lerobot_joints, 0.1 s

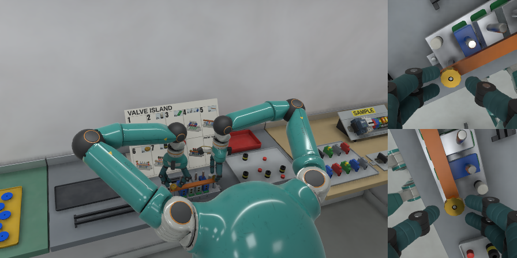R joints 127 52 -77 121 108 -86 112, 365 -34 105, 0 0 -100, 97 -26 0, 29, tips 0 -23 145, 12 23 147, -12 22 147. L joints 137 73 -94 131 -68 78 -38, 366 140 104, -1 0 -100, -51 -86 0, 29, tips 0 24 146, 12 -22 146, -12 -22 147. Torso joints 394. Base. Camera -485 438 982, 76 -32 -57, -35 -94 7
{"right_j1.pos": 127.0, "right_j2.pos": 51.6, "right_j3.pos": -77.1, "right_j4.pos": 121.1, "right_j5.pos": 108.1, "right_j6.pos": -85.7, "right_j7.pos": 112.0, "right_grip.pos": 23, "right_thumb_x.pos": 0.0, "right_thumb_y.pos": -23.4, "right_thumb_z.pos": 145.3, "right_index_x.pos": 11.5, "right_index_y.pos": 22.5, "right_index_z.pos": 147.0, "right_middle_x.pos": -11.5, "right_middle_y.pos": 22.4, "right_middle_z.pos": 147.1, "left_j1.pos": 137.2, "left_j2.pos": 72.8, "left_j3.pos": -93.6, "left_j4.pos": 131.1, "left_j5.pos": -67.9, "left_j6.pos": 77.7, "left_j7.pos": -38.3, "left_grip.pos": 23, "left_thumb_x.pos": 0.0, "left_thumb_y.pos": 23.6, "left_thumb_z.pos": 145.6, "left_index_x.pos": 11.5, "left_index_y.pos": -22.2, "left_index_z.pos": 146.4, "left_middle_x.pos": -11.5, "left_middle_y.pos": -22.3, "left_middle_z.pos": 146.5, "t1.pos": 393.9, "forward.pos": 0.0, "left.pos": 0.0, "turn_left.pos": 0.0}

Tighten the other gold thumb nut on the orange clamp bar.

{"right_j1.pos": 124.2, "right_j2.pos": 51.1, "right_j3.pos": -73.6, "right_j4.pos": 121.3, "right_j5.pos": 106.8, "right_j6.pos": -88.5, "right_j7.pos": 83.6, "right_grip.pos": 23, "right_thumb_x.pos": 0.0, "right_thumb_y.pos": -22.9, "right_thumb_z.pos": 145.2, "right_index_x.pos": 11.5, "right_index_y.pos": 22.7, "right_index_z.pos": 147.0, "right_middle_x.pos": -11.5, "right_middle_y.pos": 22.5, "right_middle_z.pos": 147.1, "left_j1.pos": 139.3, "left_j2.pos": 72.8, "left_j3.pos": -96.1, "left_j4.pos": 131.0, "left_j5.pos": -67.3, "left_j6.pos": 76.4, "left_j7.pos": -10.1, "left_grip.pos": 23, "left_thumb_x.pos": 0.0, "left_thumb_y.pos": 23.7, "left_thumb_z.pos": 145.6, "left_index_x.pos": 11.5, "left_index_y.pos": -22.1, "left_index_z.pos": 146.4, "left_middle_x.pos": -11.5, "left_middle_y.pos": -22.0, "left_middle_z.pos": 146.4, "t1.pos": 393.5, "forward.pos": -0.2, "left.pos": -0.2, "turn_left.pos": 0.0}
